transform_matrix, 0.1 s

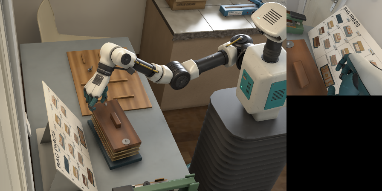R 717 -61 171, 0 5 -100, 73 68 3, 25, tips 16 19 107, 16 75 108, 6 44 74, -10 41 66, -21 39 59. Base. Camera 989 1016 1251, -29 -69 -67, -95 29 12
matrix: -0.685 0.728 0.003 0.717 0.728 0.684 0.046 -0.061 0.031 0.033 -0.999 0.171; gripper: 0.025; thumb: 0.016 0.019 0.107; index: 0.016 0.075 0.108; middle: 0.006 0.044 0.074; ring: -0.010 0.041 0.066; little: -0.021 0.039 0.059
base: 0.000 0.000 0.000

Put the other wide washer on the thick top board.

matrix: -0.710 0.704 0.016 0.706 0.702 0.706 0.090 -0.115 0.052 0.075 -0.996 0.165; ring: -0.010 0.040 0.065
